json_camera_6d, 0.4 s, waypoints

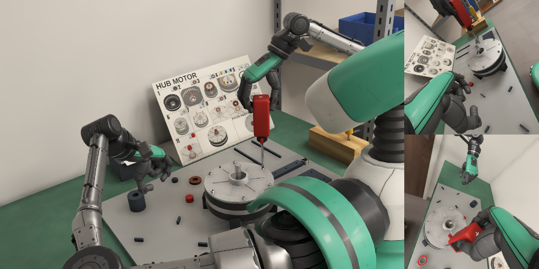R 152 -73 1057, 11 89 45, -98 18 -12, 33, tips 28 24 124, 17 74 125, 3 69 125, -13 65 120, -28 82 110. L -108 125 973, 10 88 46, -62 42 -67, 16, tips 17 -25 106, 17 -69 108, 6 -44 74, -10 -40 66, -21 -39 60. Base. Camera 742, -9 -88 -46
{"right": {"position": [0.152, -0.073, 1.057], "rotation": [0.190, 0.423, -0.886, -0.975, 0.184, -0.121], "gripper": 0.033, "thumb": [0.028, 0.024, 0.124], "index": [0.017, 0.074, 0.125], "middle": [0.003, 0.069, 0.125], "ring": [-0.013, 0.065, 0.120], "little": [-0.028, 0.082, 0.110]}, "left": {"position": [-0.108, 0.125, 0.973], "rotation": [0.782, 0.217, -0.584, -0.615, 0.418, -0.668], "gripper": 0.016, "thumb": [0.017, -0.025, 0.106], "index": [0.017, -0.069, 0.108], "middle": [0.006, -0.044, 0.074], "ring": [-0.010, -0.040, 0.066], "little": [-0.021, -0.039, 0.060]}, "base": [0.000, 0.000, 0.000]}

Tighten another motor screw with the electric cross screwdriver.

{"right": {"position": [0.153, -0.079, 1.054], "rotation": [0.306, 0.400, -0.864, -0.946, 0.233, -0.227], "gripper": 0.018, "thumb": [0.022, 0.063, 0.106], "index": [0.019, 0.046, 0.117], "middle": [0.004, 0.059, 0.121], "ring": [-0.013, 0.064, 0.119], "little": [-0.028, 0.082, 0.110]}, "left": {"position": [-0.107, 0.124, 0.973], "rotation": [0.778, 0.210, -0.593, -0.620, 0.414, -0.666], "gripper": 0.017, "thumb": [0.017, -0.025, 0.106], "index": [0.017, -0.069, 0.108], "middle": [0.006, -0.044, 0.074], "ring": [-0.010, -0.040, 0.066], "little": [-0.021, -0.039, 0.060]}, "base": [0.000, 0.000, -0.001]}
